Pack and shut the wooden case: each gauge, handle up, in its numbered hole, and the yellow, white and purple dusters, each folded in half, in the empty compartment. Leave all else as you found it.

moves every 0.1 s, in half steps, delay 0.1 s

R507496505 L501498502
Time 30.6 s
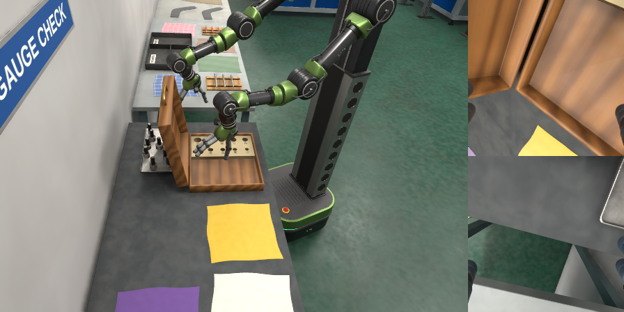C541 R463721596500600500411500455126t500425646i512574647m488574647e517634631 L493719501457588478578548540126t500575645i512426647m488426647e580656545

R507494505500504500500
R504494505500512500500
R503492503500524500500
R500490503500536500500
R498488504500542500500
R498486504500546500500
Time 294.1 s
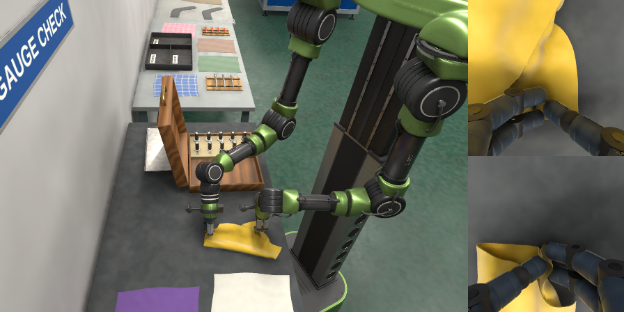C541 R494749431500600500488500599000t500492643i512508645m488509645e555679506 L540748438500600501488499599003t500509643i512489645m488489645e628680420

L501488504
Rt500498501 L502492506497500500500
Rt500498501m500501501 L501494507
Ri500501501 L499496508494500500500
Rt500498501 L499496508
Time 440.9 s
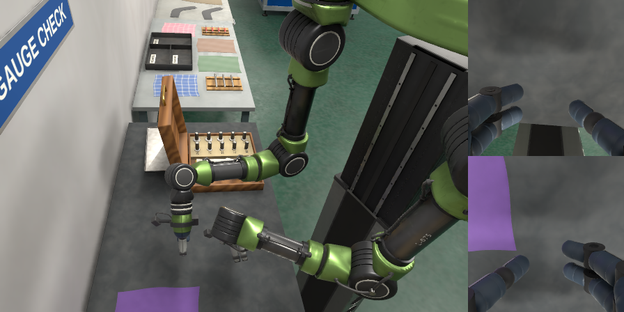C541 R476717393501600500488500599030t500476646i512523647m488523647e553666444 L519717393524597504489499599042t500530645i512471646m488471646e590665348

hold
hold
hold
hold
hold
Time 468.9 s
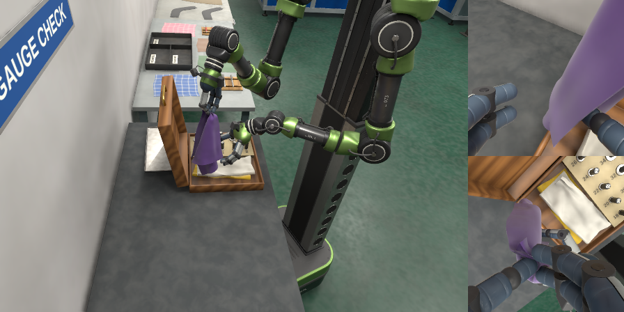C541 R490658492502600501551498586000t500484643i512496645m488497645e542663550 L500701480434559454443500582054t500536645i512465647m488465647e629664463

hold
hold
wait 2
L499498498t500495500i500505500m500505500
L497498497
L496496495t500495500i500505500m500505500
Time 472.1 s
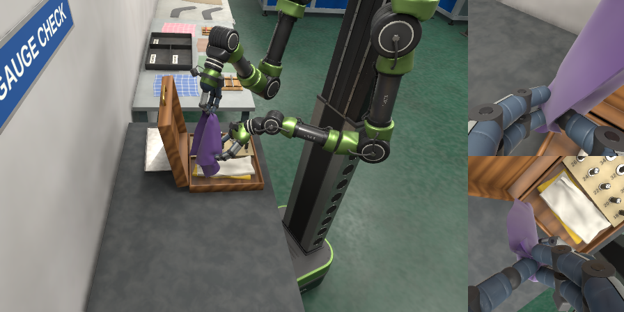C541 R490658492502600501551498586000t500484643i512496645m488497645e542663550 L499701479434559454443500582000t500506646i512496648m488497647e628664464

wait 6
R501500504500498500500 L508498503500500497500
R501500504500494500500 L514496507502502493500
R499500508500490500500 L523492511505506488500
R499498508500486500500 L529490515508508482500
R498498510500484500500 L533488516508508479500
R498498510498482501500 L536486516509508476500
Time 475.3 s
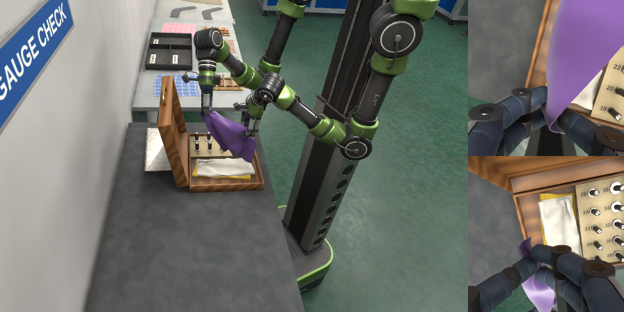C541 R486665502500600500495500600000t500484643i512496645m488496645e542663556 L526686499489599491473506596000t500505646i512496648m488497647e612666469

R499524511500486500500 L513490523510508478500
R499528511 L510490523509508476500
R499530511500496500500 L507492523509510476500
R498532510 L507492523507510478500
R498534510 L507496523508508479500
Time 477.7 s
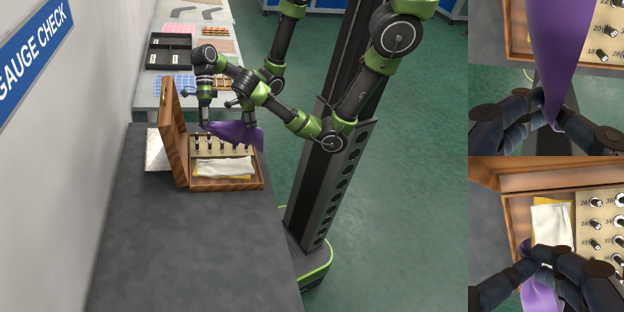C541 R484681507501600500487500599000t500484643i512496645m488496645e549665561 L529684510524597504487499599000t500505645i512496648m488497647e595665473

R506478495500510500500 L505504482488496513500
R508472493500514500500 L506506476485494519500
R508468493500516500500 L505504472482494521500
R508468493500518500500 L502506472482494521500
R506468495500518500500 L499506472480494523500
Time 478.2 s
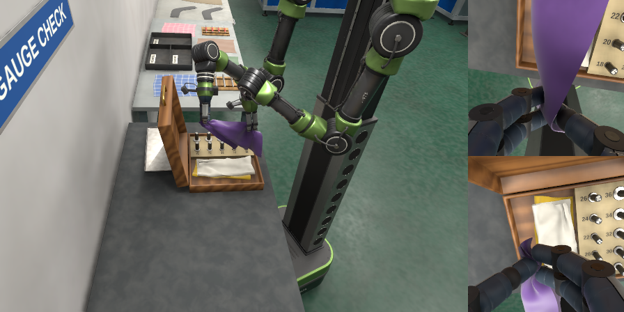C541 R485676506501600500496500600000t500484643i512496645m488496645e548665560 L529685505513599495483507598000t500505645i512496648m488497647e602665472

R506468495500518500500 L496508471480494523500
R506470495501518502500 L495508470480494523500
R508472493501518502500 L493508471480494523500
R508474493501518502500 L492508473480494523500
R508472493500518500500 L490508474480492523500
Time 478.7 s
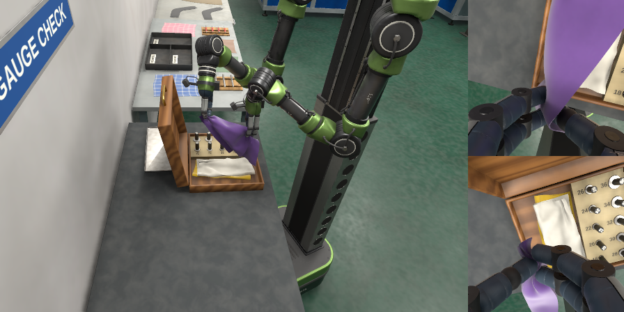C541 R486670504501600500510499600000t500484643i512496645m488496645e546665559 L527687498497598481477518596000t500505645i512496648m488498647e609666470

R508474493500518500500 L489508472482494521500
R508474493500518500500 L488508474482494521500
R508476493500516500500 L485510473480494523500
R506478495500516500500 L483510475480494523500
R509480495502518499500 L480510475480494523500
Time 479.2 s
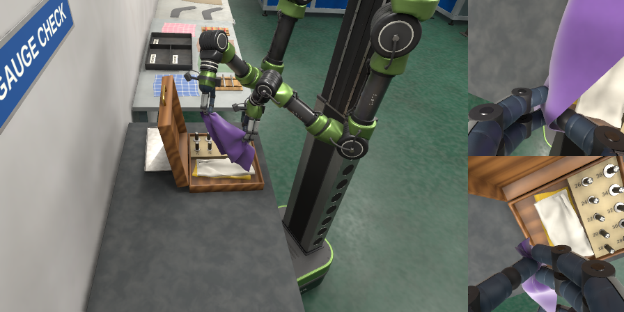C541 R487665503501600500523499597000t500484643i512496645m488496645e545664557 L523689492483593467469527591000t500505645i512496648m488498647e614666469

R509480495502518499500 L479508476481494524500
R508480493500518500500 L477508477481494524500
R506482495500518500500 L477510477480494523500
R506484495501518502500 L475510477480492523500
R508484493501518502500 L473510478480492523500
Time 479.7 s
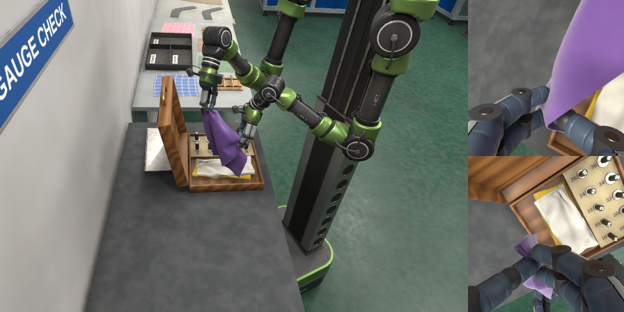C541 R488661501501600501535499593000t500484643i512496645m488496645e544664555 L518691486470583453459534585000t500505645i512496647m488498647e618666467

R508486493500518500500 L472510480480494523500
R508488493500516500500 L472510480482494521500
R507490496500516500500 L474510483483494520500
R506492498500514500500 L477508486485496519500
R506494498500512500500 L482508489488496516500
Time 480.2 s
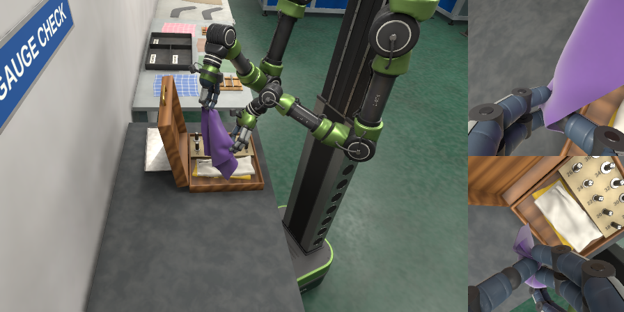C541 R489658500501600501547499588000t500484643i512496645m488496645e543663554 L511693482461570441450538578000t500505645i512496647m488498647e619666466

R506498498502508499500 L486504491492498512500
R504498499 L493504495495498507500
hold
L500500500498500501500
L501498502
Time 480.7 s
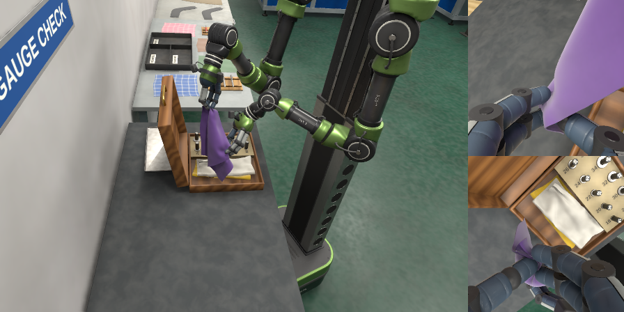C541 R489658500502600502551498586000t500484643i512496645m488496645e543663553 L509694480458565436446538575000t500505645i512496647m488498647e619666466

hold
hold
hold
Lt500480489i500518491m500515492
Lt500491495i500508495m500506496
Lt500503499i500497498m500495499
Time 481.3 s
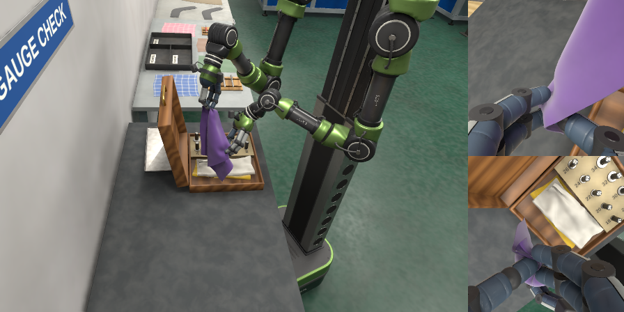C541 R489658500502600502551498586000t500484643i512496645m488496645e543663553 L509694480458564436446538575000t500505645i512496647m488498647e619666466

Lt500507500i500494499m500491500
Lt500508501i500493500m500491500
Lm500493500
Lt500502500i500498500m500498500
hold
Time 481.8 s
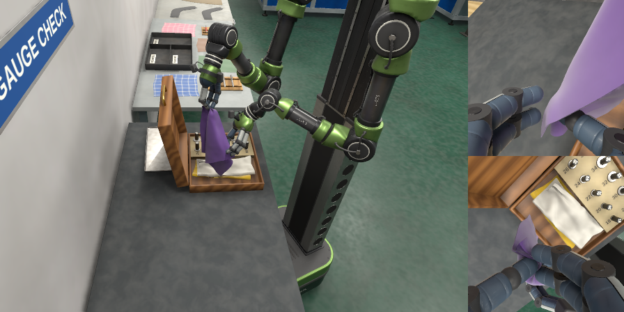C541 R489658500502600502551498586000t500484643i512496645m488496645e543663553 L509694480458564436446538575008t500513646i512488647m488488646e619666466

Lt500499500
hold
hold
hold
hold
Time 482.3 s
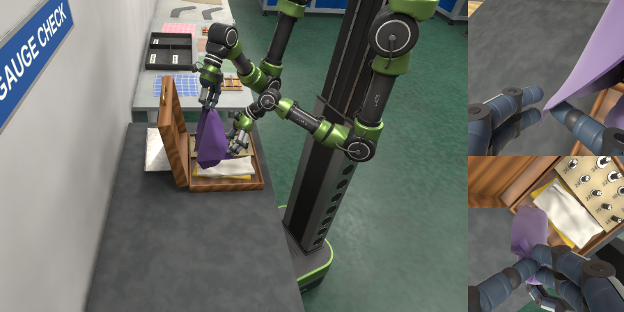C541 R489658500502600502551498586000t500484643i512496645m488496645e543663553 L509694480458564436446538575006t500512646i512489646m488489646e619666466

hold
hold
hold
hold
hold
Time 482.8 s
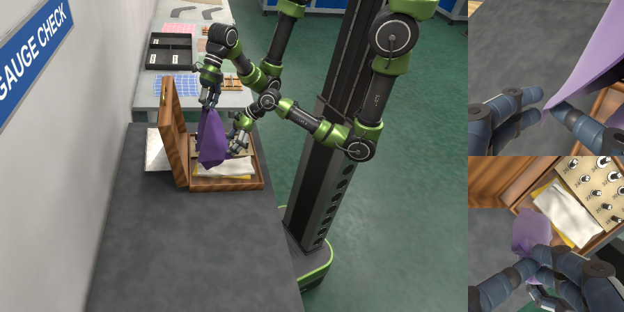C541 R489658500502600502551498586000t500484643i512496645m488496645e543663553 L509694480458564436446538575006t500512646i512489646m488489646e619666466

hold
hold
hold
hold
hold
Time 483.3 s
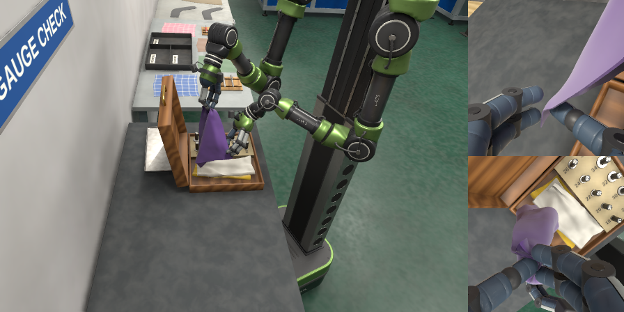C541 R489658500502600502551498586000t500484643i512496645m488496645e543663553 L509694480458564436446538575006t500512646i512489646m488489646e619666466

hold
hold
hold
hold
hold
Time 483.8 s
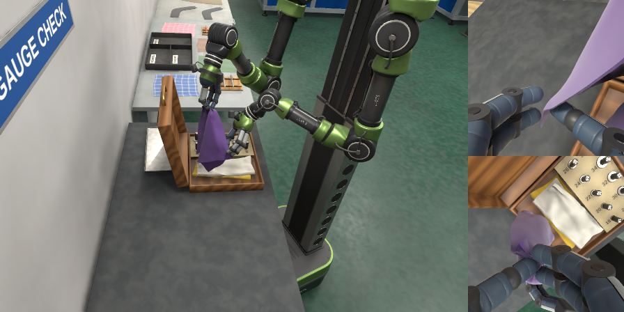C541 R489658500502600502551498586000t500484643i512496645m488496645e543663553 L509694480458564436446538575006t500512646i512489646m488489646e619666466

hold
hold
hold
hold
hold
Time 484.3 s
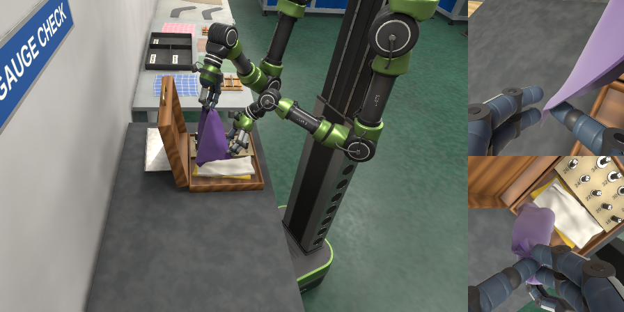C541 R489658500502600502551498586000t500484643i512496645m488496645e543663553 L509694480458564436446538575006t500512646i512489646m488489646e619666466

hold
hold
hold
hold
hold
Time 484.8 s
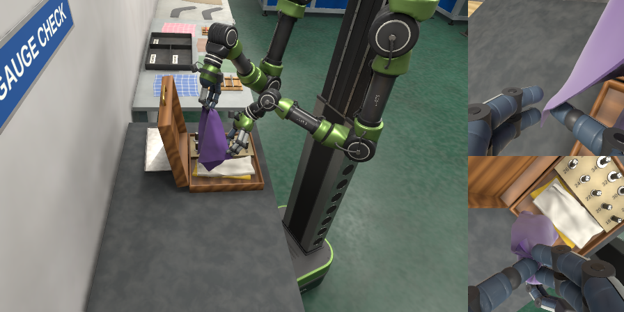C541 R489658500502600502551498586000t500484643i512496645m488496645e543663553 L509694480458564436446538575006t500512646i512489646m488489646e619666466

hold
hold
hold
hold
hold
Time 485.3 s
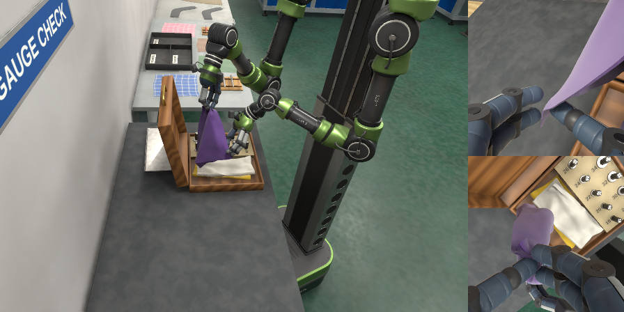C541 R489658500502600502551498586000t500484643i512496645m488496645e543663553 L509694480458564436446538575006t500512646i512489646m488489646e619666466

hold
hold
hold
hold
hold
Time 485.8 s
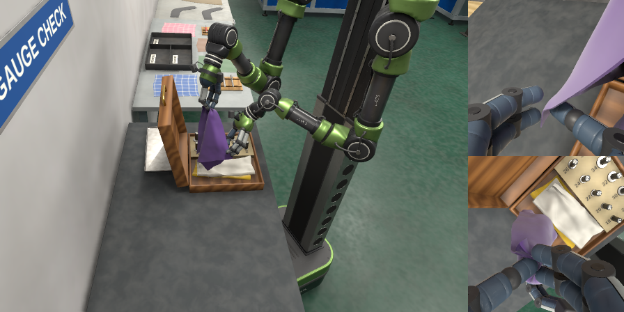C541 R489658500502600502551498586000t500484643i512496645m488496645e543663553 L509694480458564436446538575006t500512646i512489646m488489646e619666466

hold
hold
hold
hold
hold
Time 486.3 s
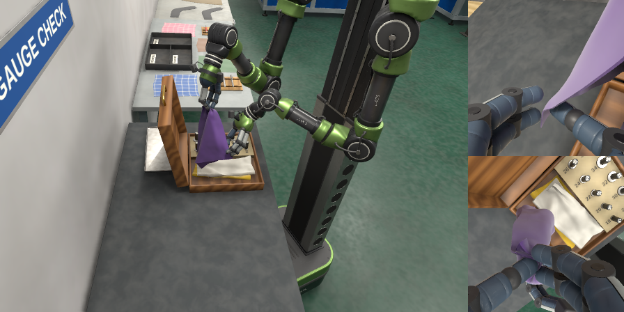C541 R489658500502600502551498586000t500484643i512496645m488496645e543663553 L509694480458564436446538575006t500512646i512489646m488489646e619666466

hold
hold
hold
hold
hold
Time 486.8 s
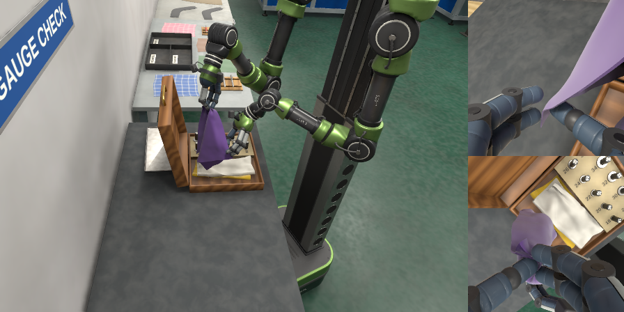C541 R489658500502600502551498586000t500484643i512496645m488496645e543663553 L509694480458564436446538575006t500512646i512489646m488489646e619666466

hold
hold
hold
hold
hold
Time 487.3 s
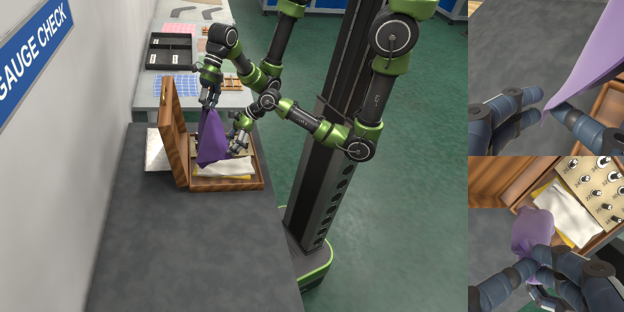C541 R489658500502600502551498586000t500484643i512496645m488496645e543663553 L509694480458564436446538575006t500512646i512489646m488489646e619666466

hold
hold
hold
hold
hold
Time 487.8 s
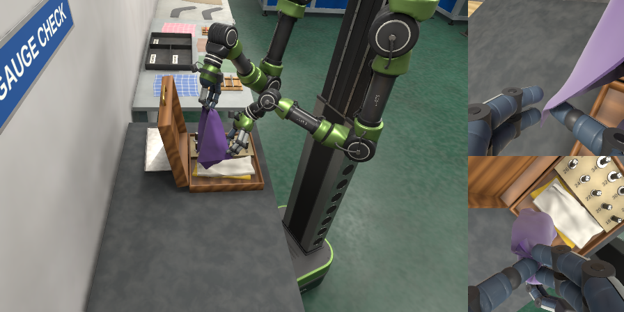C541 R489658500502600502551498586000t500484643i512496645m488496645e543663553 L509694480458564436446538575006t500512646i512489646m488489646e619666466

hold
hold
hold
hold
hold
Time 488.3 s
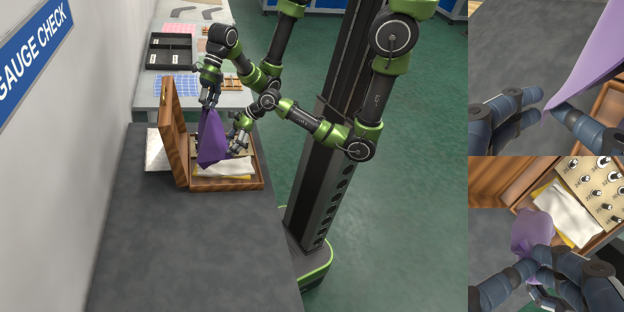C541 R489658500502600502551498586000t500484643i512496645m488496645e543663553 L509694480458564436446538575006t500512646i512489646m488489646e619666466

hold
hold
hold
hold
hold
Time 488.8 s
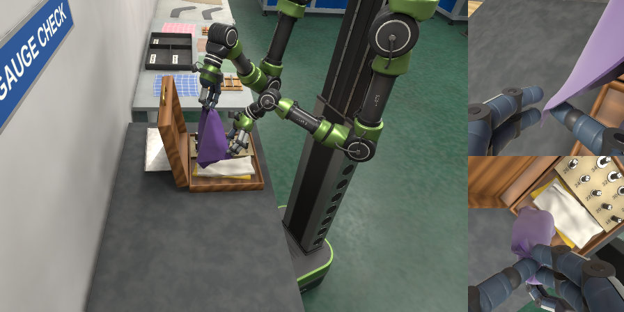C541 R489658500502600502551498586000t500484643i512496645m488496645e543663553 L509694480458564436446538575006t500512646i512489646m488489646e619666466

L471514507511510506500t500503500i500497500m500498500
L445528511520518514500m500497500
L447526509519516513500
hold
hold
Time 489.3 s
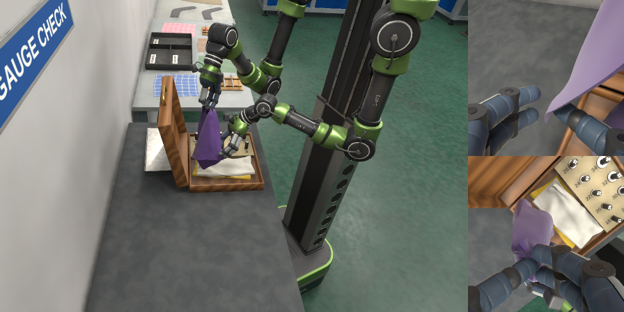C541 R489658500502600502551498586000t500484643i512496645m488496645e543663553 L501698482449567446450528582012t500515646i512486646m488486646e618666467

hold
hold
hold
hold
hold
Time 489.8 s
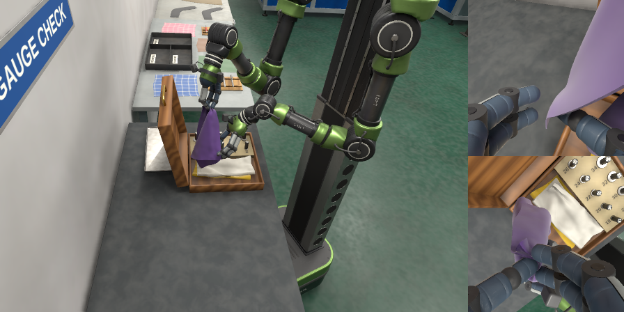C541 R489658500502600502551498586000t500484643i512496645m488496645e543663553 L500698482449567447450528582012t500515646i512486646m488486647e618666467

hold
hold
hold
hold
hold
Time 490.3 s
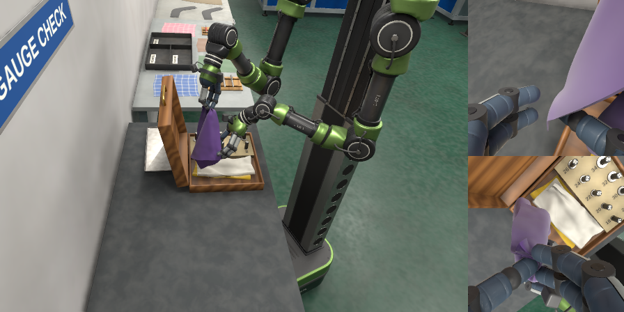C541 R489658500502600502551498586000t500484643i512496645m488496645e543663553 L500698482449567447450528582012t500515646i512486646m488486647e618666467

hold
hold
hold
hold
hold
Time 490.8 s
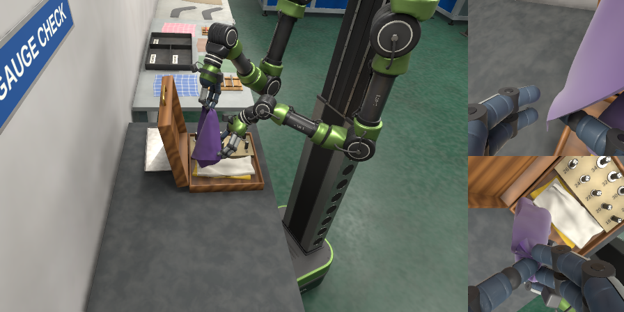C541 R489658500502600502551498586000t500484643i512496645m488496645e543663553 L500698482449567447450528582012t500515646i512486646m488486647e618666467

hold
hold
hold
hold
hold
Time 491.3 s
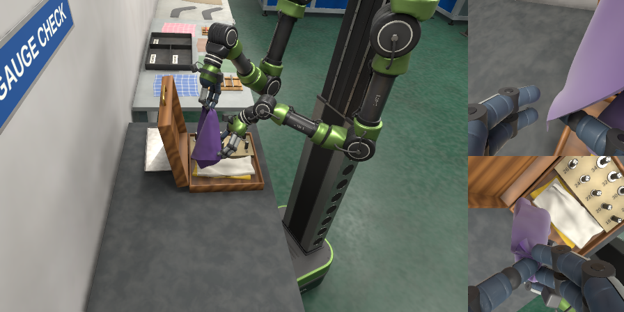C541 R489658500502600502551498586000t500484643i512496645m488496645e543663553 L500698482449567447450528582012t500515646i512486646m488486647e618666467

Lt500496500i500503500m500503500
Lt500495500i500505500m500505500
Lt500495500
Lt500494500i500505500m500505500
Lt500495500i500505500m500505500
Lt500494500i500505500m500505500
Lt500494500i500505500m500505500
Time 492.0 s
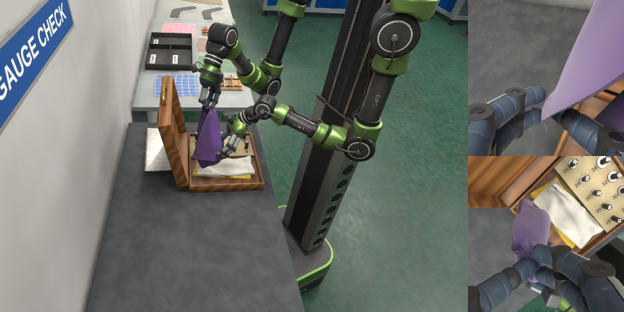C541 R489658500502600502551498586000t500484643i512496645m488496645e543663553 L500698482449567447450528582000t500507646i512492647m488492647e618666467

Li500505500m500506500
Lt500498499i500506499m500507499
Lt500492496m500507497
Lt500483492i500512495m500513494
Lt500475486i500516491m500518490
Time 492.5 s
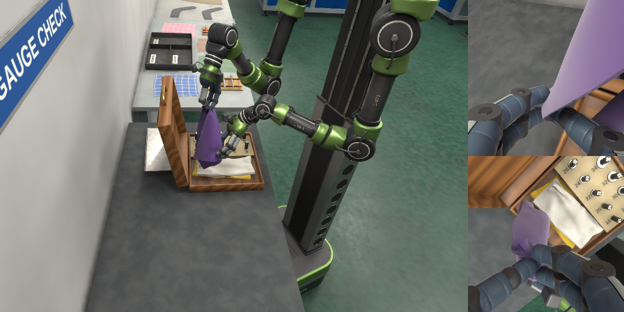C541 R489658500502600502551498586000t500484643i512496645m488496645e543663553 L500698482449567447450528582000t500507647i512495648m488494648e618666467

Lt500474485i500518490m500520489
hold
Lm500520490
hold
hold
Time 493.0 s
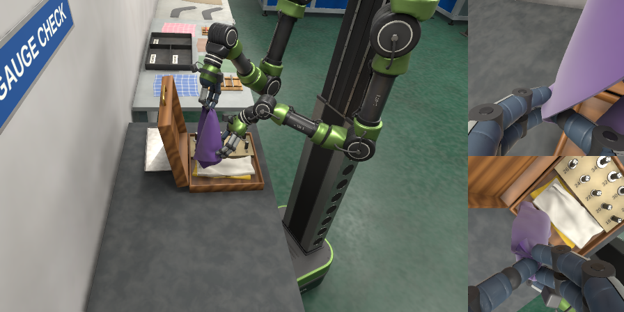C541 R489658500502600502551498586000t500484643i512496645m488496645e543663553 L500698482449567447450528582000t500506647i512496647m488493648e618666467

hold
hold
hold
hold
hold
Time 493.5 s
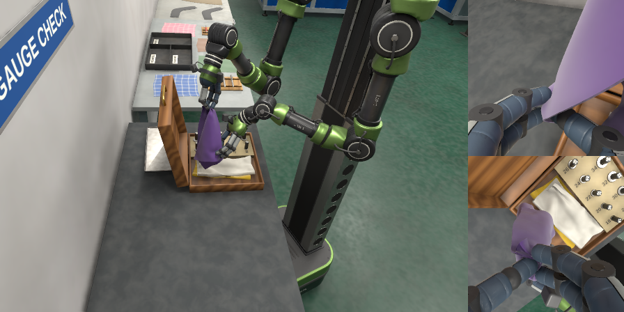C541 R489658500502600502551498586000t500484643i512496645m488496645e543663553 L500698482449567447450528582000t500505647i512496647m488493648e618666467

hold
hold
hold
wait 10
R501498502498498501500 L508498503502502499500
R501498504498494501500 L514496507505502496500
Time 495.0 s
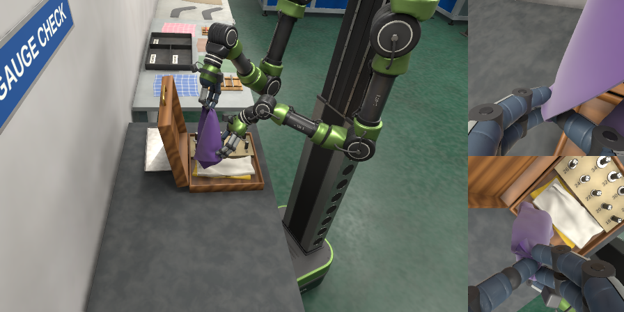C541 R489658500502600502551498586000t500484643i512496645m488496645e543663553 L501698482449567447451528583000t500505647i512496647m488494648e618666467

R499500508498490501500 L525492510508504491500
R498500510500486500500 L533488513509504486500
R498500510500484500500 L537486515510504484500
R498498510500482500500 L537484518511504482500
R496500511500482500500 L537482518511506482500
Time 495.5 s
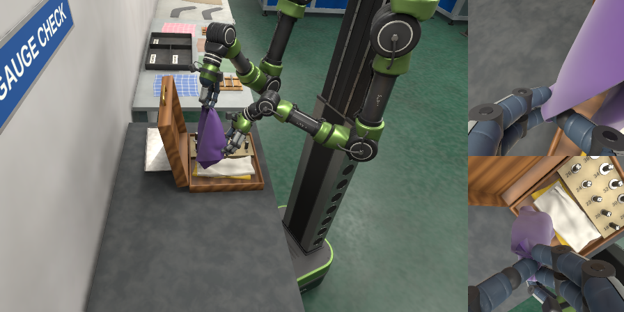C541 R488658501501600501542498591000t500484643i512496645m488496645e543663554 L507696485454575453456526586000t500505646i512496647m488494648e620665466

R496500511500482500500 L536480519511506482500
R496502511500482500500 L536480519511504482500
R498502510498484501500 L534480521511504482500
R499502511498484501500 L534480521512504484500
R499502511498484501500 L531478520512504484500
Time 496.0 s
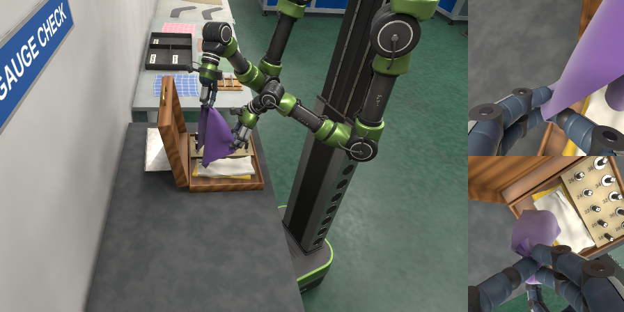C541 R487659503501600501530499595000t500484643i512496645m488496645e542663555 L514692489462584461462524589000t500505646i512496647m488494648e620665466

R498504513500482500500 L530478522511504482500
R498506510500482500500 L528478523511506482500
R496508511500482500500 L528478523511506482500
R496508511499482498500 L528478523511504482500
R498510510499482498500 L525478523511504482500
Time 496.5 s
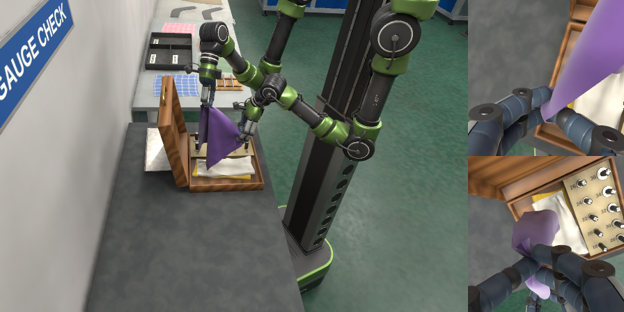C541 R486660506501600501517499599000t500484643i512496645m488496645e542664556 L520688494472591470469521593000t500505646i512496647m488494648e617666468

R498510510500484500500 L524478524511504482500
R499512511500484500500 L522478526511504482500
R499514511498482501500 L521480527511506482500
R498516510498482501500 L518480527512506484500
R496518511498482501500 L517482525512504484500
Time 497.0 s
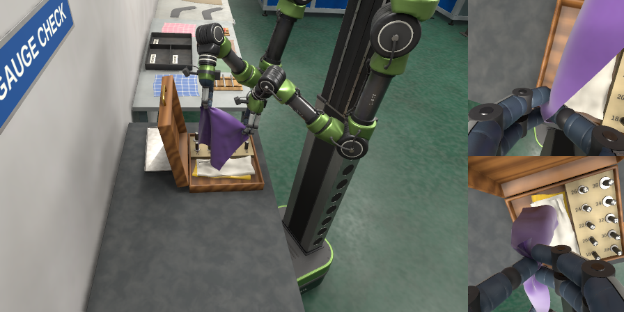C541 R485663508501600500504500600000t500484643i512496645m488496645e543664558 L525684500483596479475516595000t500505646i512496647m488494648e612666469

R496520511500484500500 L515484527511504482500
R498522510500484500500 L515484527511504482500
R498524510500482500500 L514486528511506482500
R498526510500482500500 L511488528511506482500
R498530510500486500500 L508490527511506482500
